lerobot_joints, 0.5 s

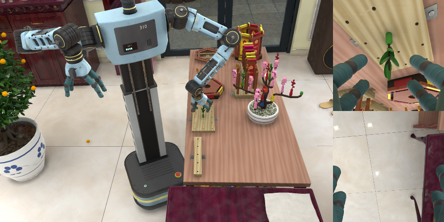R joints 131 56 -108 95 114 -105 -23, 455 -287 569, 0 0 -100, 47 88 0, 112, tips 19 -66 131, 19 66 131, -19 66 131, -19 -66 131. L joints 54 57 -114 115 54 -80 115, 202 296 99, -29 35 -89, -76 -65 0, 50, tips 18 33 132, 19 -33 131, -19 -33 131, -19 33 131. Torso joints 868. Base. Camera 1421 -239 1197, -74 19 -64, 33 94 -9
{"right_j1.pos": 130.5, "right_j2.pos": 56.2, "right_j3.pos": -107.6, "right_j4.pos": 95.3, "right_j5.pos": 113.6, "right_j6.pos": -104.6, "right_j7.pos": -23.1, "right_grip.pos": 100, "right_thumb_x.pos": 18.6, "right_thumb_y.pos": -65.9, "right_thumb_z.pos": 131.1, "right_index_x.pos": 18.6, "right_index_y.pos": 65.7, "right_index_z.pos": 131.2, "right_middle_x.pos": -18.6, "right_middle_y.pos": 65.7, "right_middle_z.pos": 131.2, "right_ring_x.pos": -18.6, "right_ring_y.pos": -65.7, "right_ring_z.pos": 131.2, "left_j1.pos": 54.1, "left_j2.pos": 56.6, "left_j3.pos": -114.2, "left_j4.pos": 115.4, "left_j5.pos": 53.8, "left_j6.pos": -79.7, "left_j7.pos": 114.9, "left_grip.pos": 45, "left_thumb_x.pos": 18.3, "left_thumb_y.pos": 33.1, "left_thumb_z.pos": 131.6, "left_index_x.pos": 18.6, "left_index_y.pos": -33.3, "left_index_z.pos": 131.2, "left_middle_x.pos": -18.6, "left_middle_y.pos": -33.4, "left_middle_z.pos": 131.4, "left_ring_x.pos": -18.6, "left_ring_y.pos": 32.9, "left_ring_z.pos": 131.4, "t1.pos": 868.1, "forward.pos": 0.0, "left.pos": 0.0, "turn_left.pos": 0.0}

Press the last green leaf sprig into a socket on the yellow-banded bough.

{"right_j1.pos": 130.5, "right_j2.pos": 56.2, "right_j3.pos": -107.6, "right_j4.pos": 95.3, "right_j5.pos": 113.6, "right_j6.pos": -104.6, "right_j7.pos": -23.1, "right_grip.pos": 100, "right_thumb_x.pos": 18.6, "right_thumb_y.pos": -65.8, "right_thumb_z.pos": 131.2, "right_index_x.pos": 18.6, "right_index_y.pos": 65.7, "right_index_z.pos": 131.2, "right_middle_x.pos": -18.6, "right_middle_y.pos": 65.7, "right_middle_z.pos": 131.2, "right_ring_x.pos": -18.6, "right_ring_y.pos": -65.7, "right_ring_z.pos": 131.2, "left_j1.pos": 52.4, "left_j2.pos": 55.5, "left_j3.pos": -114.6, "left_j4.pos": 112.3, "left_j5.pos": 52.8, "left_j6.pos": -77.5, "left_j7.pos": 114.4, "left_grip.pos": 36, "left_thumb_x.pos": 18.3, "left_thumb_y.pos": 28.1, "left_thumb_z.pos": 131.6, "left_index_x.pos": 18.6, "left_index_y.pos": -28.3, "left_index_z.pos": 131.2, "left_middle_x.pos": -18.6, "left_middle_y.pos": -28.4, "left_middle_z.pos": 131.4, "left_ring_x.pos": -18.6, "left_ring_y.pos": 27.9, "left_ring_z.pos": 131.4, "t1.pos": 868.1, "forward.pos": -0.1, "left.pos": 0.0, "turn_left.pos": 0.0}
